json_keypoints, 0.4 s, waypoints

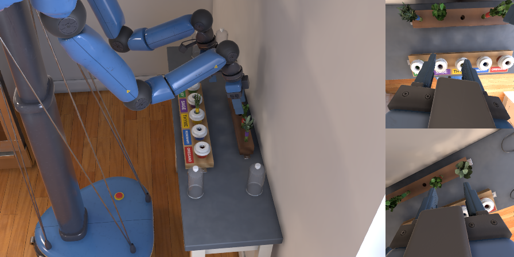R 587 -78 1031, 24 -7 -97, -25 -97 1, 54. L 511 72 1057, 20 -5 -98, -22 -98 0, 54. Base. Camera 309 -1296 2147, 7 71 -71, 100 -9 0
{"right": {"points": [558.4, -70.0, 1147.2, 596.5, -42.1, 1030.8, 578.1, -114.1, 1031.2]}, "left": {"points": [486.8, 77.7, 1173.9, 502.9, 35.6, 1056.7, 519.2, 107.9, 1056.4]}, "base": [0.0, 0.0, 0.000]}

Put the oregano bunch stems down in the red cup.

{"right": {"points": [580.3, -42.6, 1145.6, 621.4, -15.0, 1030.1, 602.9, -87.0, 1030.3]}, "left": {"points": [589.0, 168.4, 1148.5, 598.5, 124.4, 1031.3, 625.7, 193.4, 1031.0]}, "base": [-0.1, 0.0, 0.000]}
